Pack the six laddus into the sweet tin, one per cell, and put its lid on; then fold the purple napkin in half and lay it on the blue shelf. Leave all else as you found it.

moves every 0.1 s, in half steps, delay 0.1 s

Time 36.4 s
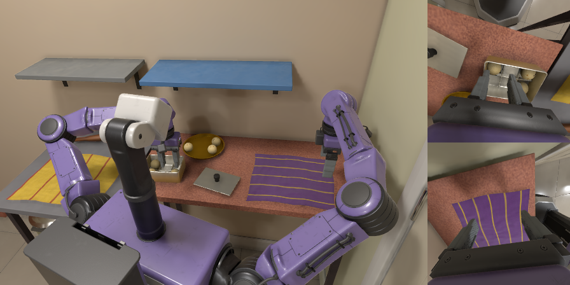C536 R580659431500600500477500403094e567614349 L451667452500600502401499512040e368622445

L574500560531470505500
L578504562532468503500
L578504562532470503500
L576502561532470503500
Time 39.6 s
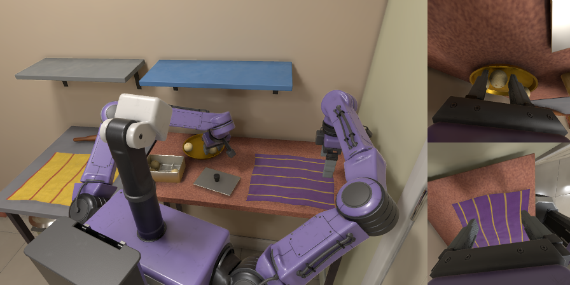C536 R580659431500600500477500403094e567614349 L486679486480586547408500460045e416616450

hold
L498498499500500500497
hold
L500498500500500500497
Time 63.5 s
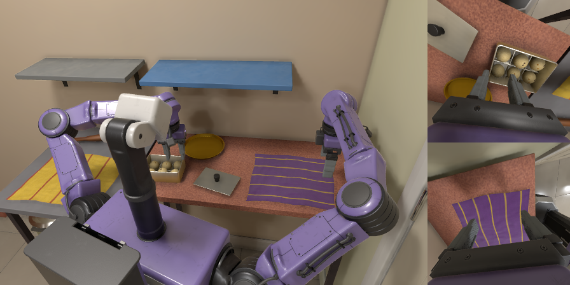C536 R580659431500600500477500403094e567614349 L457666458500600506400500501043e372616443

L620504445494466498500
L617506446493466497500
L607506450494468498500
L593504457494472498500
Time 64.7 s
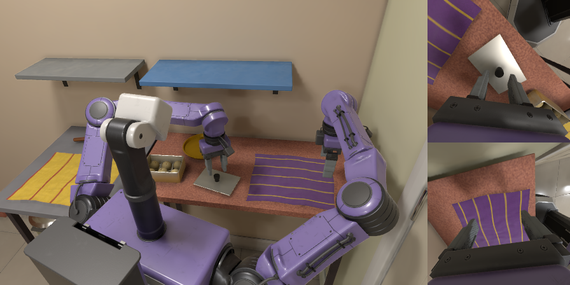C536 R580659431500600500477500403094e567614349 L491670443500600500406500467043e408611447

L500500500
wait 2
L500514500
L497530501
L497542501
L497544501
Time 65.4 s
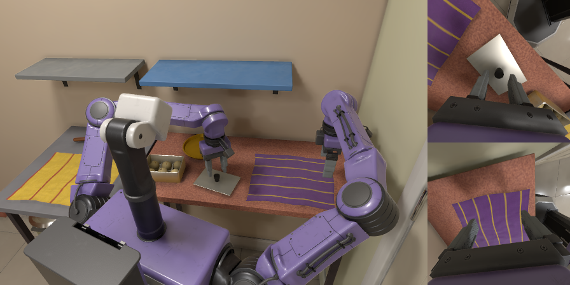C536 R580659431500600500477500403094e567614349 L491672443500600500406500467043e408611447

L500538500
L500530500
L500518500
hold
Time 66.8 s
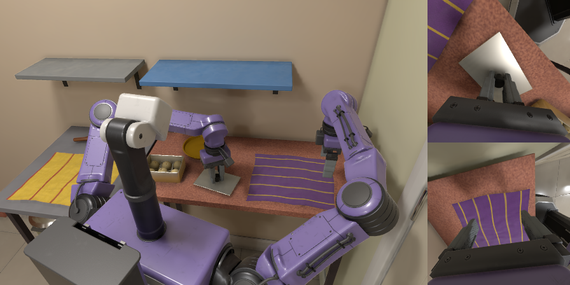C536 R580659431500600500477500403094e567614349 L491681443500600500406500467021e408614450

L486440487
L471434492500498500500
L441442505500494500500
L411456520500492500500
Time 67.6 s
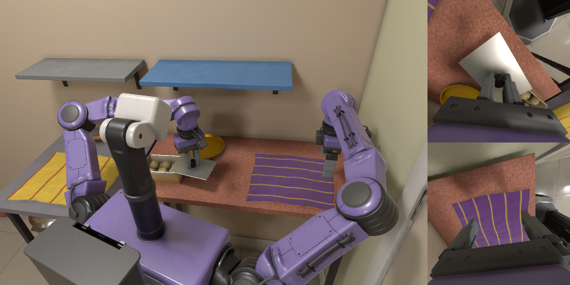C536 R580659431500600500477500403094e568614349 L468665447501600500409501459021e387612446

L384488548499472502500
L396490544499472502500
L420494535501478503500
L443498526501484503500
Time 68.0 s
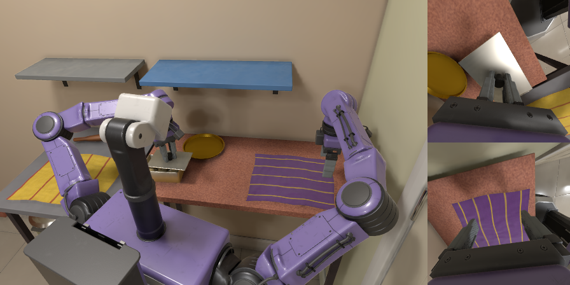C536 R580659431500600500477500403094e567614349 L448663455501600499417501444021e367618441

L466508514501490503500
L482514507
L492514503
hold
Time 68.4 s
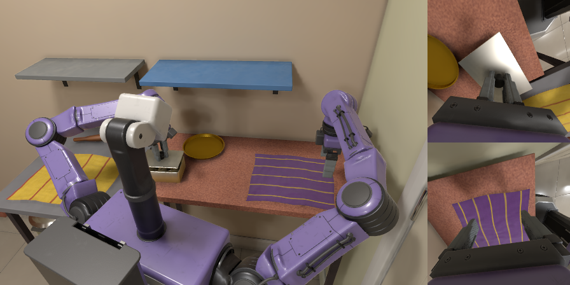C536 R580659431500600500477500403094e567614349 L442664457500600500420500439021e361622439

hold
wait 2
L500506500
L500518500
L500528500
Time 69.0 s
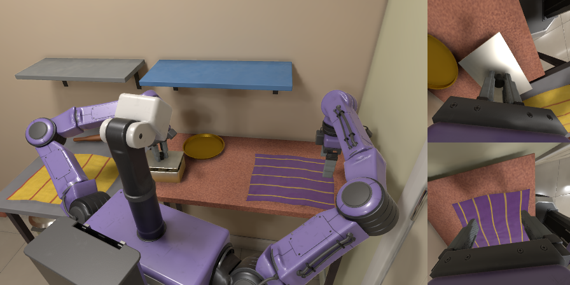C536 R580659431500600500477500403094e567614349 L442665458500600500420500439021e361622440

L500532500
L500532500
L500530500
L498530499
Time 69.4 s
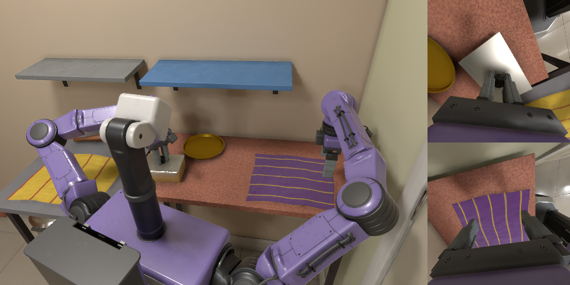C536 R580659431500600500477500403094e567614349 L442669458500600500420500439021e360624441

L498530499
L498532499
L498534499
hold
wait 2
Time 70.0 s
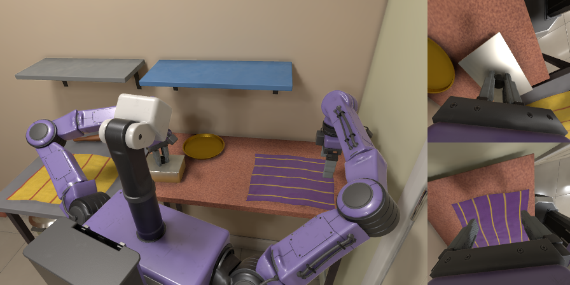C536 R580659431500600500477500403094e568614349 L442670458500600501420501439022e360624441

L498536499
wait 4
L498524499
L498514499
L498502499
L500494500
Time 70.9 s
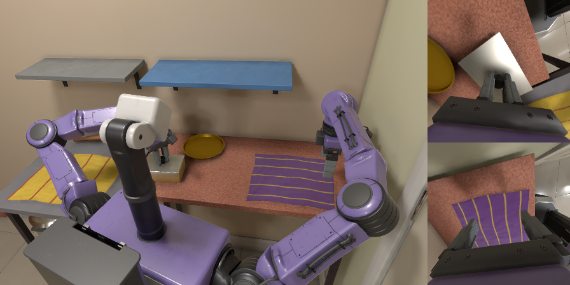C536 R580659431500600500477500403094e567614349 L442670458500600501420501439021e360624441

L500490500
L500486500
hold
hold
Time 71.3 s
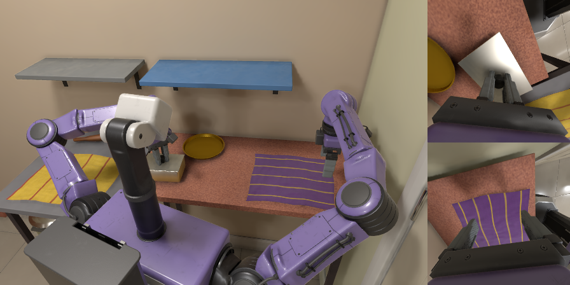C536 R580659431500600500477500403094e567614349 L442669458500600500420500439021e360624440

L500496500
hold
hold
hold
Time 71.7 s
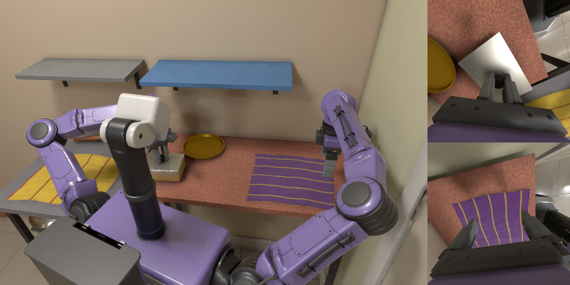C536 R580659431500600500477500403094e567614349 L442668458500600500420500439021e360623440

hold
hold
L498504499
L499512497
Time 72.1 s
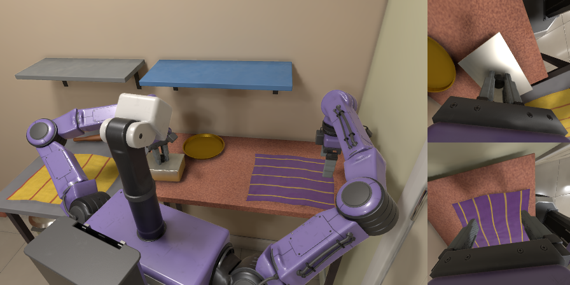C536 R580659431500600500477500403094e567614349 L442668458500600500420500439021e360623440

L499518497
L501516498
L500508500
L500504500499500502519
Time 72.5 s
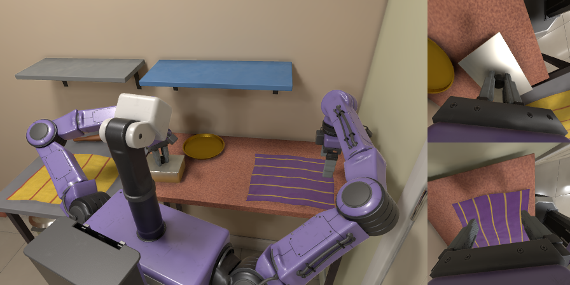C536 R580659431500600500477500403094e568614349 L442670458500600500420500439021e360624441

hold
hold
hold
L500500500
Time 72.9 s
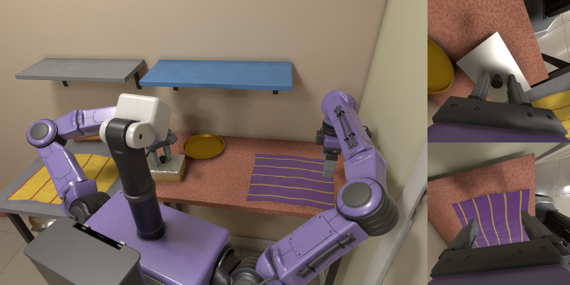C536 R580659431500600500477500403094e567614349 L442670458500600500420500439040e360624441

L500484500
L504466500500498500504
L520452498500492500500
L541452496500482500500
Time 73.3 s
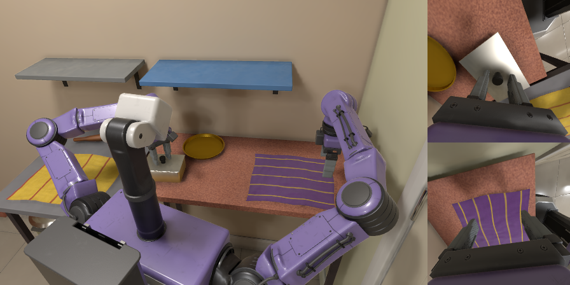C536 R580659431500600500477500403094e567614349 L442666458500600500421500439044e361623440

L569470493500472500500
L589492491500462500500
L599508488500458500500
L601510489501456498500
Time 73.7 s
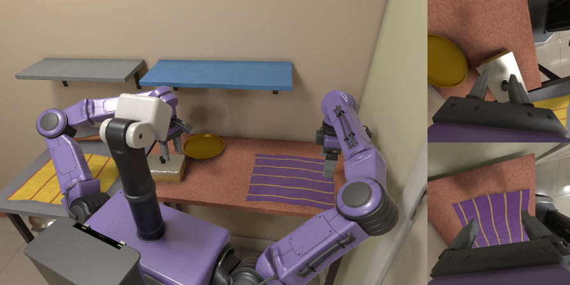C536 R580659431500600500477500403094e567614349 L455662456499600500433499425044e371616442

L603512488501456498500
L605512489501456498500
L610514487501456498500
L617514487501456498500
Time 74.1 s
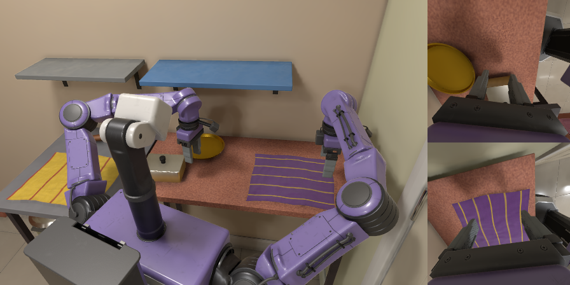C536 R580659431500600500477500403094e567614349 L473664454499600500456499410044e388611446

L624516486501460498500
L626518485501464498500
L629520484501470498500
R500502500500500500460 L629520484501478498500
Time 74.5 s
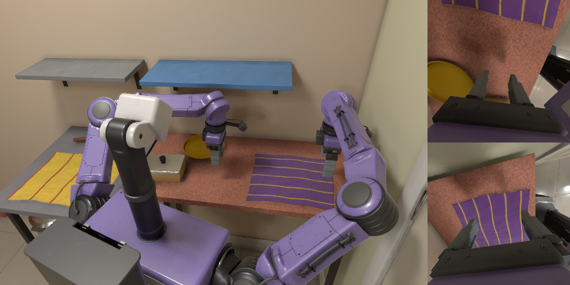C536 R580659431500600500477500403094e567614349 L495666452499600500479499402044e410610446

R505518504500500500460 L629522484501488498500
R512536507500500500464 L626522485501494498500
R519558512 L613520486
R521566516 L594520488
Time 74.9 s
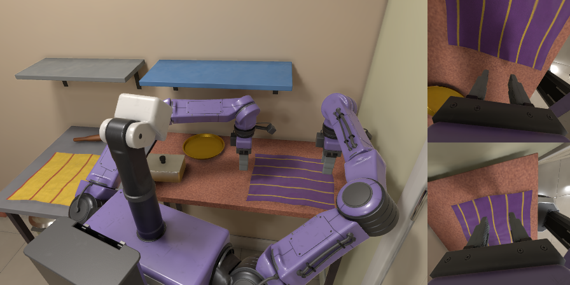C536 R582663432500600500477500403044e568615349 L518670449499600499488499401044e433615442

R517560516 L565520495
R511546516 L541522505
R506534516 L520524513
R504528515 L509526515
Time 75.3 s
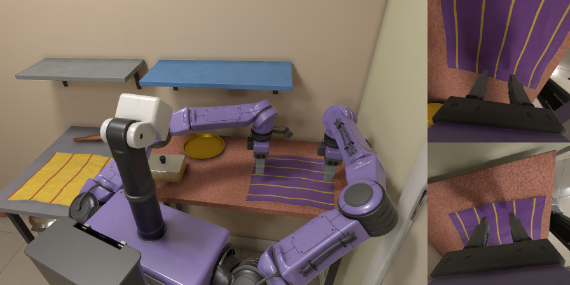C536 R585674435500600499477499403044e570619352 L530674448499600500488499401044e447622436

R502518512 L504518511
hold
L499500502
hold
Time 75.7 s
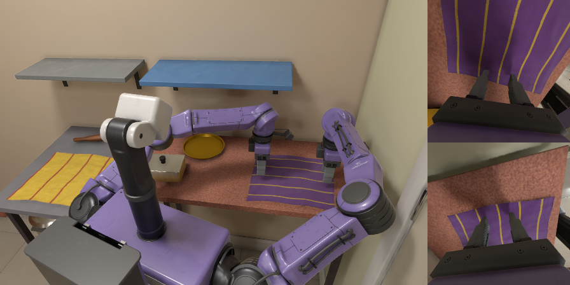C536 R585677437500600500477500403044e570620354 L531677450499600500488500401044e448624436

hold
L500500500
hold
R500502500 L500502500
R500514500 L496514498
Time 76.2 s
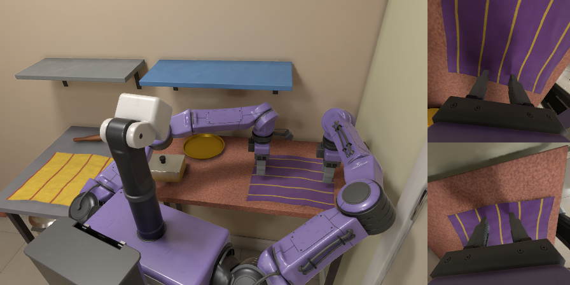C536 R585677437500600500477500403044e570620354 L531677450499600500488500401044e448624437

R502530501502498501500 L494528498501500498500
R503538499 L494536498
R500536500 L496534500
R500524500 L498524499
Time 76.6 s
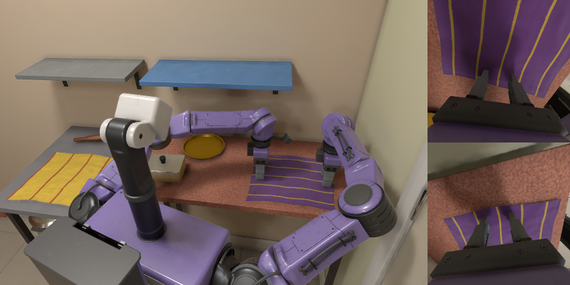C536 R585682437500600500478500403044e571622354 L530681449500600500488500401044e447625438

R500514500 L498514499
R500510500 L498510499
L500508500
R500508500
R500506500 L500506500
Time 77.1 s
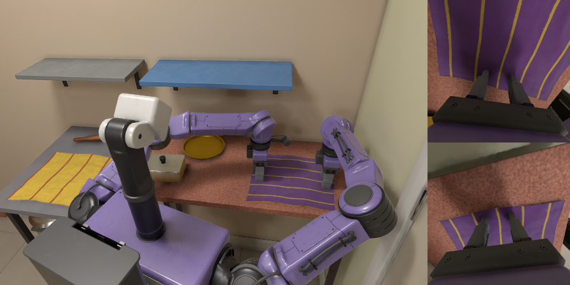C536 R585683437500600500478500403044e572622354 L530683449501600500488500401044e446625440

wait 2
R500506500500500500490 L498506499500500500490
R500506500500500500490 L498506499500500500490
R500506500500500500490 L499506502500500500490
R501504503500500500490 L501504503500500500490
